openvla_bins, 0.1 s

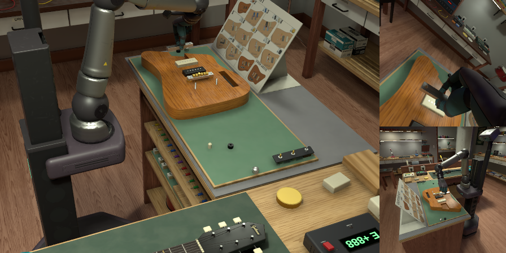R -37 -309 1859, -2 81 58, -40 -54 74, 5, tips 15 33 124, 16 61 126, 7 45 63, -10 42 56, -22 42 51. Base. Camera 1831, 2 -81 -58

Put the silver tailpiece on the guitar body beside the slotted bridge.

140 141 114 129 128 129 0 128 128 128 128 128 128 128 128 128 128 128 128 128 128 128 128 128 128
